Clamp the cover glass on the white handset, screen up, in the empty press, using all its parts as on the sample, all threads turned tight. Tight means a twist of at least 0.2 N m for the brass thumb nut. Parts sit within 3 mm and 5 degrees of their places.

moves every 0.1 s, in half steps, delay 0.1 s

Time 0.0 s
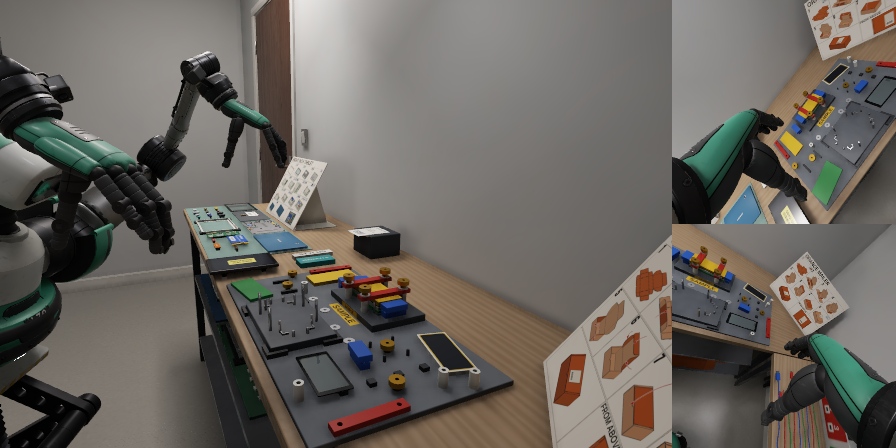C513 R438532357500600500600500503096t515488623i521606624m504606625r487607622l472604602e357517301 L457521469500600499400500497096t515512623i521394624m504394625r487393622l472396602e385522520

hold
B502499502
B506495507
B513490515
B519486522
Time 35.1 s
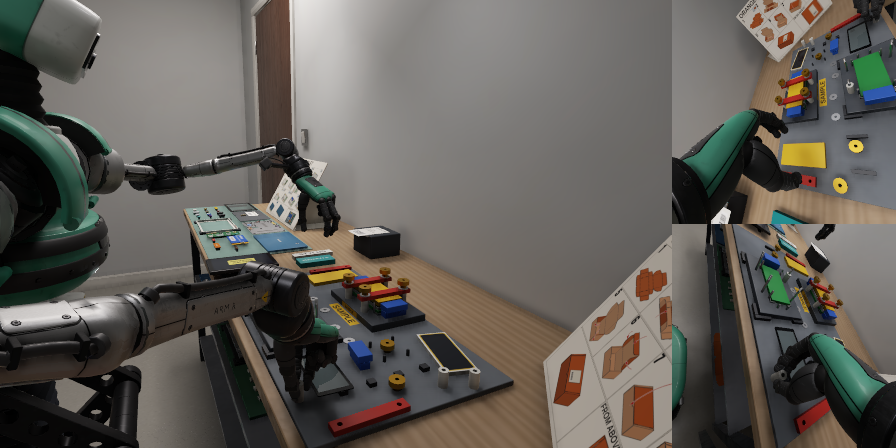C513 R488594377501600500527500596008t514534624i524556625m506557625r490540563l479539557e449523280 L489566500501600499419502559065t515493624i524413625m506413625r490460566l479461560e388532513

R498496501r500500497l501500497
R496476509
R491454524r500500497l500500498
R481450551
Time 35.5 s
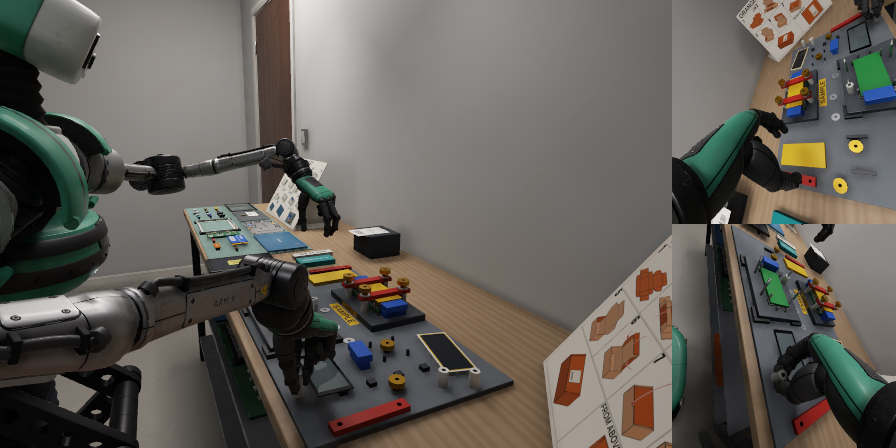C513 R487589379501600500527500596007t514534624i524555625m506556625r490540560l479539554e449523280 L489566500501600499419502559065t515493624i524413625m506413625r490460566l479461560e388532513

R471458573500498500500t502510497r500501497l500501498
R466466585e556554548
R466468589
R466468589t503510497r499501499l500501499
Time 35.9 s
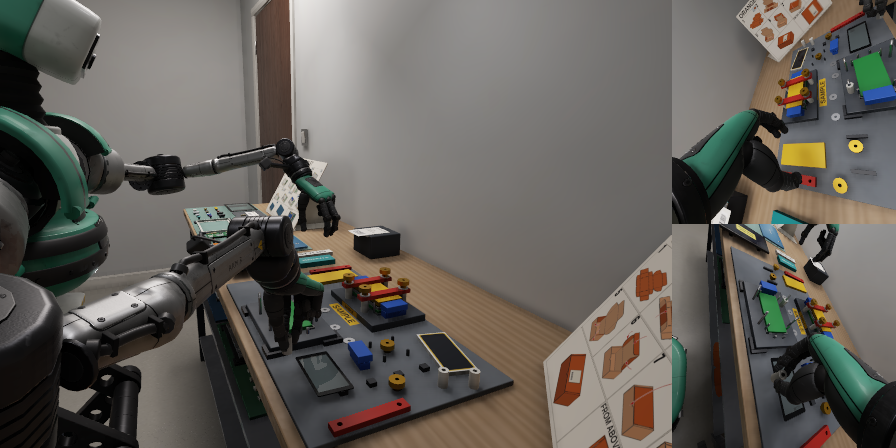C513 R481581396501600500527500596007t514534624i524556625m506556625r490541557l479540552e460534290 L489566500501600499419502559065t515493624i524413625m506413625r490460566l479461560e388532513

R465468587i498494498
R465470587r500501499
R464474586r500501499l500501499
R472490572
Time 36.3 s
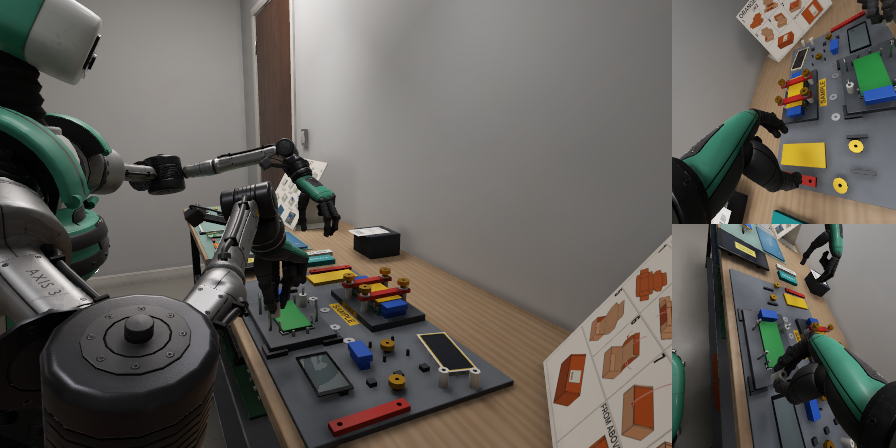C513 R473575417501600500527500596007t515534624i524556626m506556625r490542556l478541551e472544309 L489566500501600499419502559065t515493624i524413625m506413625r490460566l479461560e388532513

R479506552
R488510528501500502500
hold
hold
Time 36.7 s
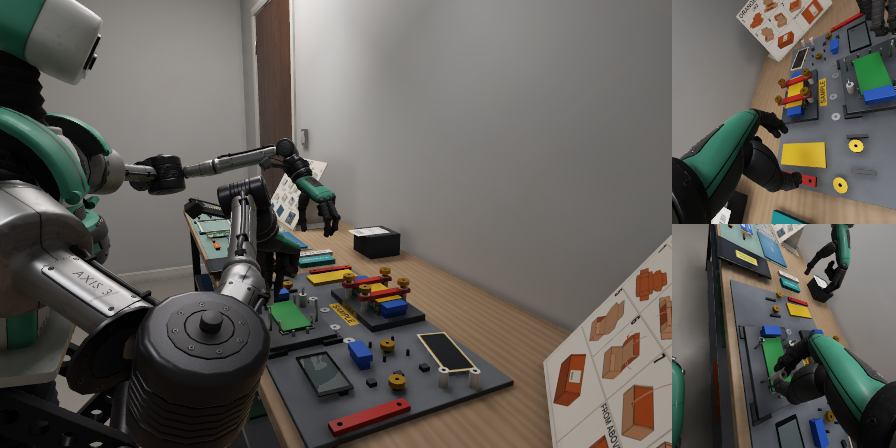C513 R471576423500600500527500596007t515534624i524556626m506556625r490542556l478542551e474547317 L489566500502600499419502559065t515493624i524413625m506413625r490460566l479461560e388532513

hold
hold
R499504498503500501500
R497508499
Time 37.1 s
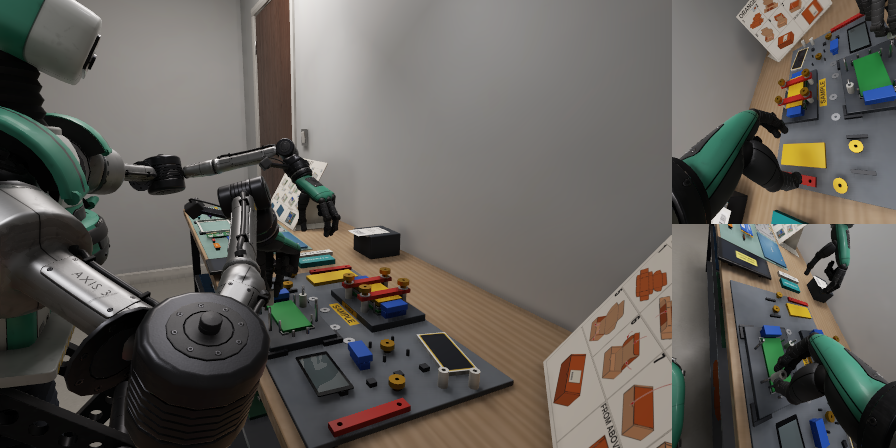C513 R471576423500600501527499596007t515534624i524556626m506556625r490542556l478542551e474547316 L489566500501600499419502559065t515493624i524413625m506413625r490460566l479461560e388532513

R497508499503502501500
R498508501
R500508500
R500508500
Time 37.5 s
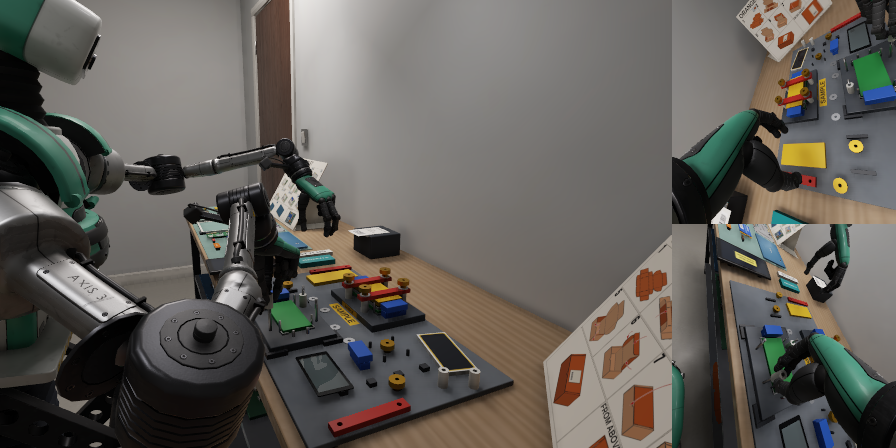C513 R470578423499600502528498596007t515534624i524556626m506556625r490542556l478542551e473548315 L489566500501600499419502559065t515493624i524413625m506413625r490460566l479461560e388532513

hold
hold
hold
R500522500t501505499i499497499m500497499
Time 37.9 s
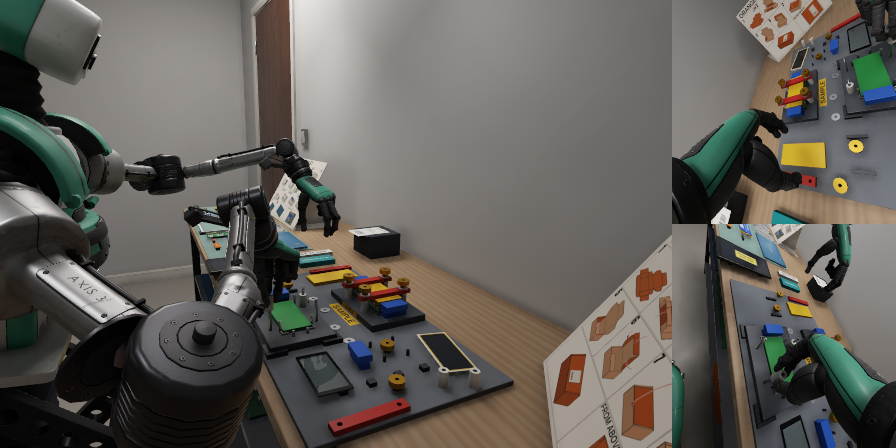C513 R470579423499600502528498596007t515534624i524556626m506556625r490542556l478542551e473548315 L489566500501600499419502559065t515493624i524413625m506413625r490460566l479461560e388532513

R500544500t500499500i500499500m500499500e490508492
R500550500i500501500m500501500
R500542500t500499500i500502500m500502500
R499526498t500499500i500503500m500503500
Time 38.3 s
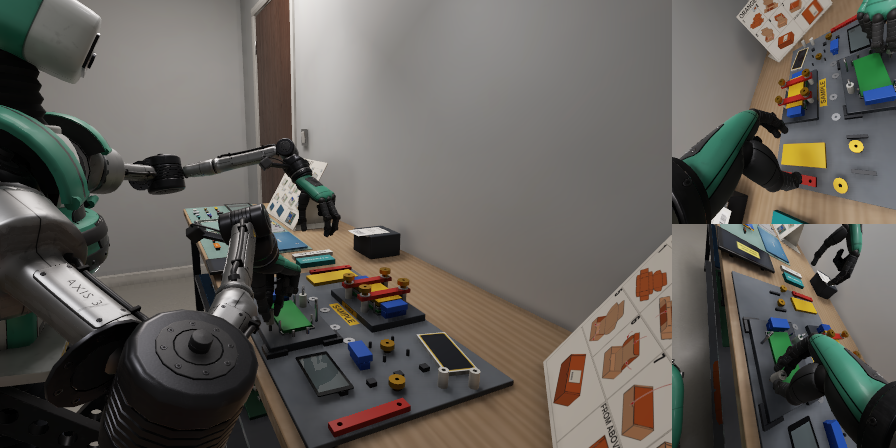C513 R470588423499600502527499596011t514532624i524557626m506558625r490542556l478542551e471551314 L489566500501600499419502559065t515493624i524413625m506413625r490460566l479461560e388532513

R502502499t500501500i500500499m500500499
R503468498t500495500i500505500m500506500r500500501l500500501
R510440494500502500500t500494500i500509500m500508500r500500503l500498504
R536434482500516500500r500499504l500499503
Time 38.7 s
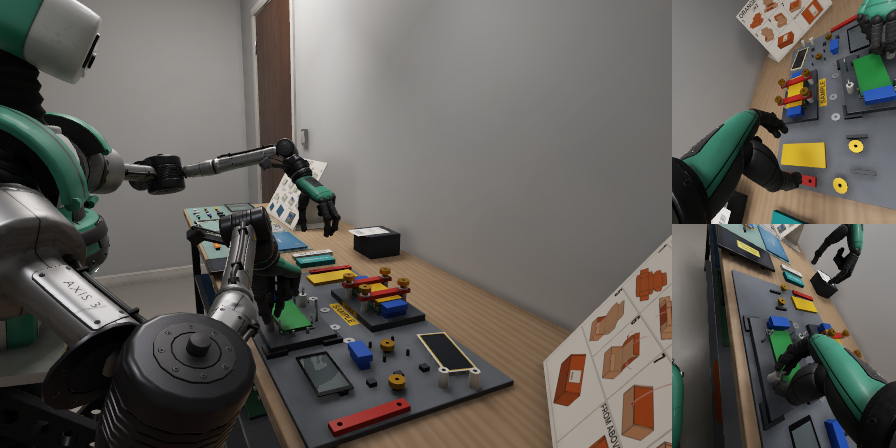C513 R471583422499600502528498596020t514528624i524563626m506563625r490542557l478541552e472549314 L489566500501600499419502559065t515493624i524413625m506413625r490460566l479461560e388532513

R564448467500530500500t501498500m500504500r500498507l501498505
R584472458500540500500r500499505l500500503
R591494454500544500500r500500504l500500503
R594506454498546501500r500500502l500500502
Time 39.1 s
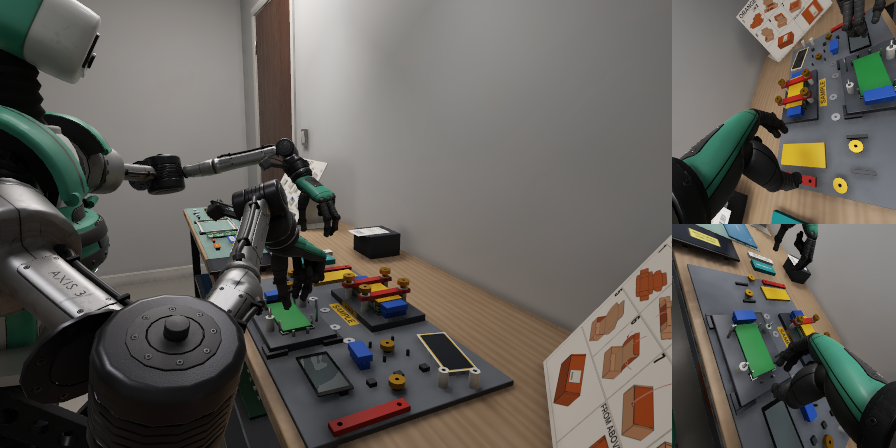C513 R487576414500600502552498585026t515526624i524567626m506567625r490540564l478540557e471544308 L489566500502600499419502559065t515493624i524413625m506413625r490460566l479461560e388532513

R594510454498546501500r500500502
R594510454500546500500
R594510454499546498500l501500501e498490489
R594508454499546498500
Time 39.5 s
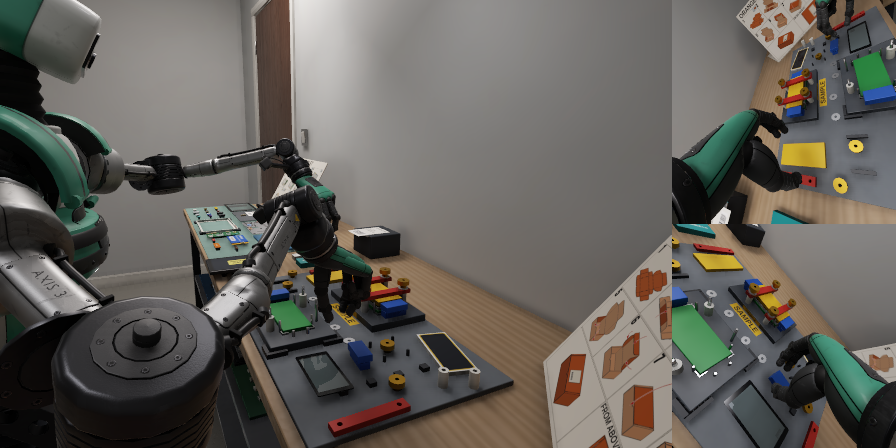C513 R507579404500600502578499563026t515526624i524567626m506567625r490540566l478540559e470542305 L489566500502600499419502559065t515493624i524413625m506413625r490460566l479461560e388532513

R596508453499546498500
R594508454500546500500l500499501
R594510454498546501500
R594510454499546498500
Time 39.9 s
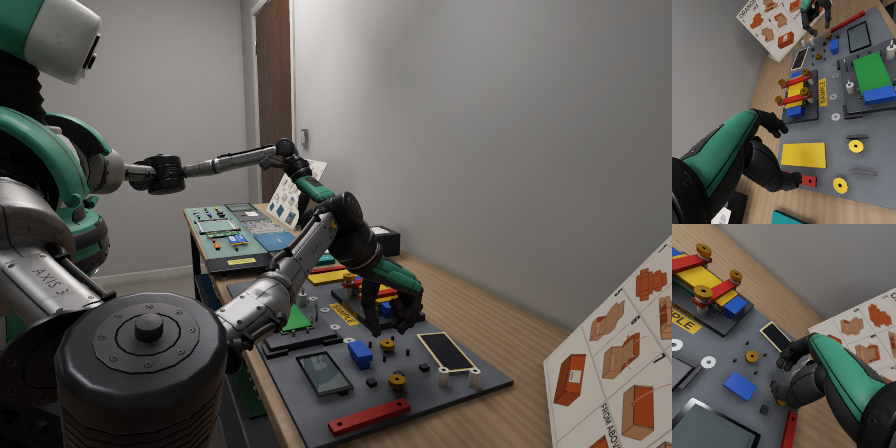C513 R527581394500600501594500534026t515526624i524567626m506567625r490540566l479539560e471543306 L489566500502600499419502559065t515493624i524413625m506413625r490460566l479461560e388532513

R590514456499544498500
R570526466499534498500
R545536478499522498500
R522528490499510498500
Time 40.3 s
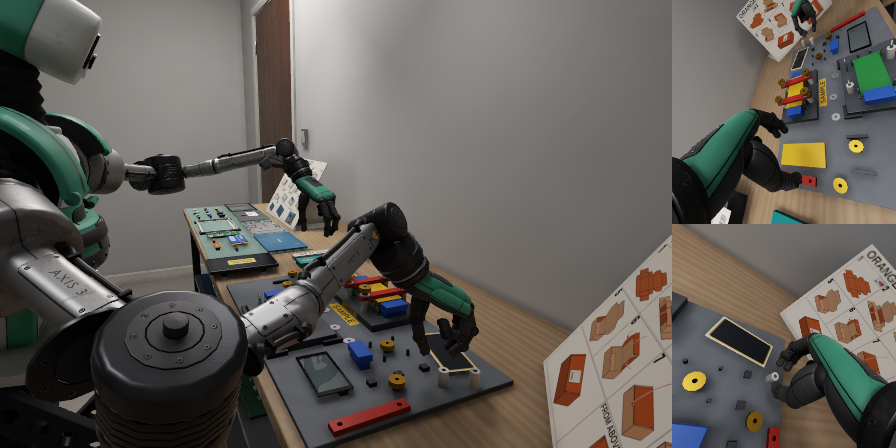C513 R542586386500600500600500509026t515526624i524567626m506567625r490540566l479539560e472545311 L489566500501600499419502559065t515493624i524413625m506413625r490460566l479461560e388532513

hold
hold
hold
hold
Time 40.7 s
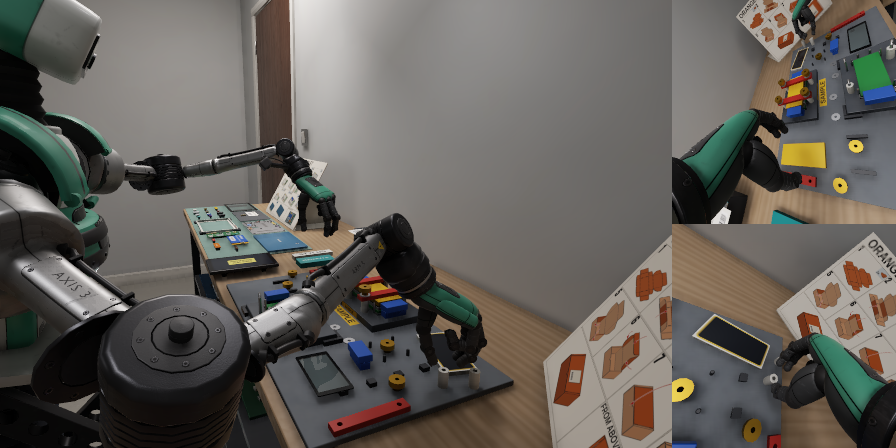C513 R543588386501600500600499508026t515526624i524567626m506567625r490540566l479539560e472545311 L489566500502600499419502559065t515493624i524413625m506413625r490460566l479461560e388532513

R497514502498500501500
R495528503496500500500t500502500i500496500m500497500
R497532502t500504500i500494500m500495500
R498526501t500504500i500494500m500495500e500502500
